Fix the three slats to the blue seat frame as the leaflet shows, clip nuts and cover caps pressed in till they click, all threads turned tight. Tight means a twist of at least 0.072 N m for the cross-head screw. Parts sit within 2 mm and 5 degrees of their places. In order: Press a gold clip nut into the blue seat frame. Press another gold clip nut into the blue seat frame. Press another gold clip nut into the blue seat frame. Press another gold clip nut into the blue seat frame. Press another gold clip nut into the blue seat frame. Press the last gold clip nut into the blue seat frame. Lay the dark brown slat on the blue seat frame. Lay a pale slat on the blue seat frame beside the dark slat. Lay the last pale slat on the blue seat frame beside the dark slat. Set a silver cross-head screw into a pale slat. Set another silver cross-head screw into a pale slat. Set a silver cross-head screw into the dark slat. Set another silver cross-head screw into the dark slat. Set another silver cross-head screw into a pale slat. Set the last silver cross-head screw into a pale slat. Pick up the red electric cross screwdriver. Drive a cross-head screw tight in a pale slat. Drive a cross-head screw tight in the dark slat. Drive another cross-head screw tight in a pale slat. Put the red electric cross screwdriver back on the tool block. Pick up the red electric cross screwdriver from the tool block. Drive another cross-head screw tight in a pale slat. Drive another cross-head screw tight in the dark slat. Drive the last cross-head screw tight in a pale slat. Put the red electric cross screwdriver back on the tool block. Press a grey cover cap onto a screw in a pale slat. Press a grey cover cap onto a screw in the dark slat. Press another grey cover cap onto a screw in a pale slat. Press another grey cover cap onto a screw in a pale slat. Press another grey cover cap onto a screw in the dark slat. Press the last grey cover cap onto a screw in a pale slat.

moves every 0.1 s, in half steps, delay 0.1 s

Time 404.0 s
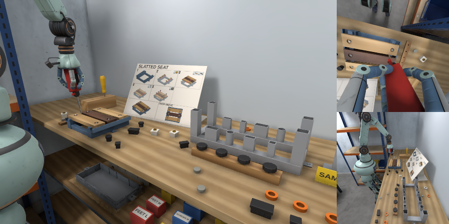C518 R391545473496600508443491582028t500492638i508530642m476489638e383419410

R499502502500502500500t496518487
Rt496518487
Rt496518487
R500504500t496518487
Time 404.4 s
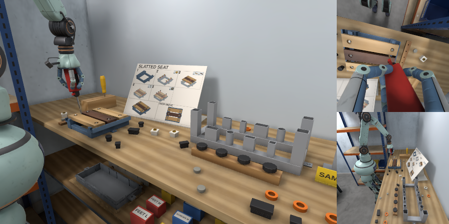C518 R391545474496600508444491582028t500492638i508529642m476489639e383419410

R500504500500502500500t496518487
R500502500t496517487
Rt496517487
R499502502499502502500t496518487
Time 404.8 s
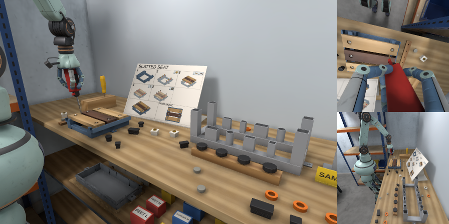C518 R391545473496600508445491583028t500492638i508529642m476489639e383419410

Rt496518487
R500504500t496518487
Rt496518487
Rt496517487
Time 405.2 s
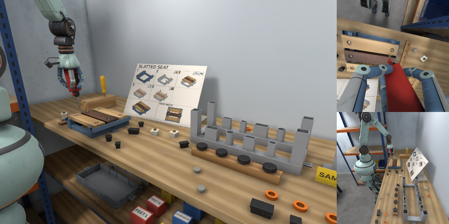C518 R391545474496600508445491583028t500492638i508530642m476489638e383419410

R500502500500502500500t496517487
Rt496518487
Rt496518487
R499504502t496518487
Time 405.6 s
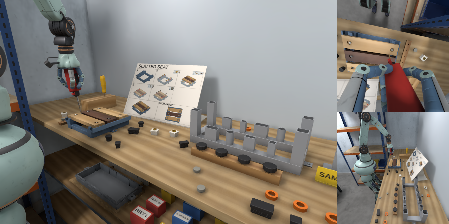C518 R391545473496600508446491584028t500492638i508529642m476489639e383419410

R499504502500502500500t496518487
Rt496518487
R500502500t496517487
Rt496518487
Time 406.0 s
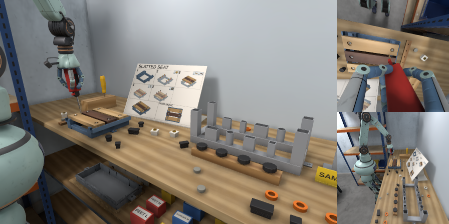C518 R390545473497600508447492584028t500492638i508530642m476489639e383419410

R501502503499502502500t496518487
Rt496518487
R500504500t496518487
Rt496518487
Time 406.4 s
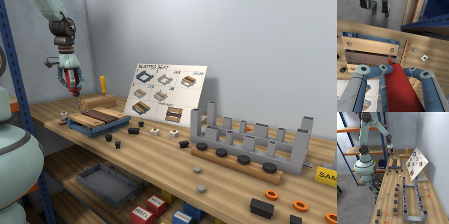C518 R391545474496600508448492585028t500492638i508529642m476489639e383419410

R498504499500502500500t496517487
R500502500t496517487
Rt496518487
Rt496518487
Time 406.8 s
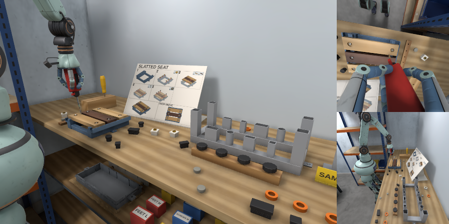C518 R390545473497600508448492585028t500492638i508529642m476489639e383419410

R499504502t496518487
R500504500500502500500t496518487
R500502500t496518487
Rt496517487
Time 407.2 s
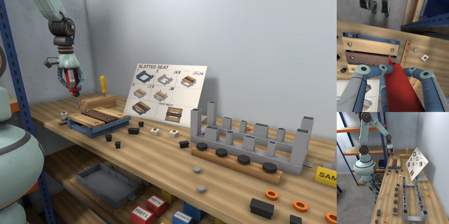C518 R391545473497600508449492586028t500492638i508530642m476489639e383419410

R499504502502502501500t496518487
Rt496518487
R500502500t496518487
R500502500499500502500t496518487
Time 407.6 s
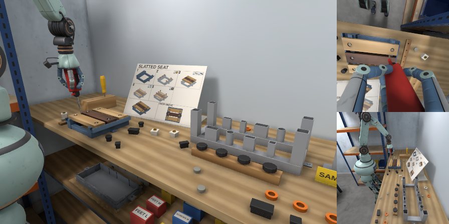C518 R390545473497600508450491586028t500492638i508530642m476488638e383419409

R499502502499502502500t496518487
Rt496518487
R500504500t496518487
Rt496518487
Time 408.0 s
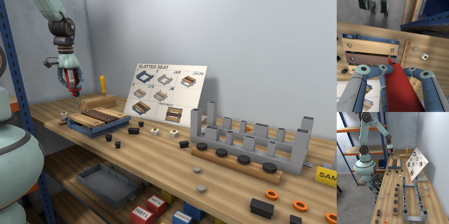C518 R390545473497600508451491587028t500492638i508530642m476489639e383419410

R500502500500502500500t496517487
Rt496518487
Rt496518487
R499504502t496518487
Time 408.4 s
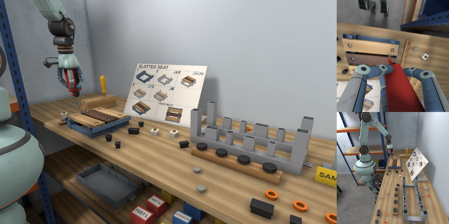C518 R390545473497600508451491587028t500492638i508529642m476489639e383419409

R499504502500502500500t496518487
Rt496518487
R500502500t496518487
Rt496518487
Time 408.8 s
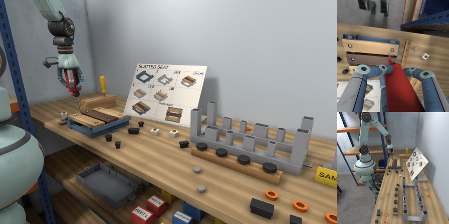C518 R390545473497600508452492587028t500492638i508530642m476489638e383419410

R499502502499502502500t496518486
R499504502t496518486
Rt496518486
R500502500502502501500t496518487
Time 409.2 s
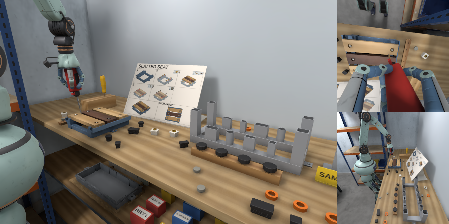C518 R390545473497600508453492588028t500492638i508530642m476489638e383419410

Rt496517487
Rt496518487
Rt496518487
Rt496518487
